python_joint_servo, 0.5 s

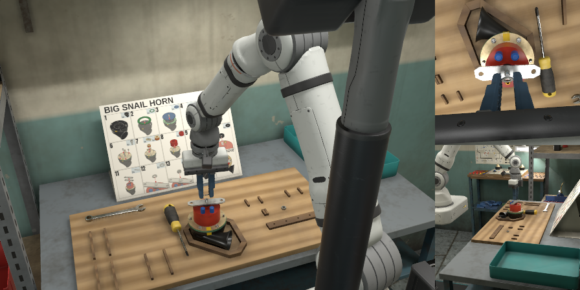R joints -15 25 113 1 43 25, 519 125 1011, -1 0 -100, 17 98 0, 15. Torso joints 565. Base. Camera -400 420 1704, 82 -29 -50, -34 -94 -1
arm.servo_j([-0.262, 0.429, 1.978, 0.011, 0.743, 0.429])
arm.gripper.move(0.015)
torso.move(0.565)
base.move(0.000, 0.000, 0.000)

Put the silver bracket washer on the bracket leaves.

arm.servo_j([-0.268, 0.434, 2.000, 0.011, 0.715, 0.434])
arm.gripper.move(0.012)
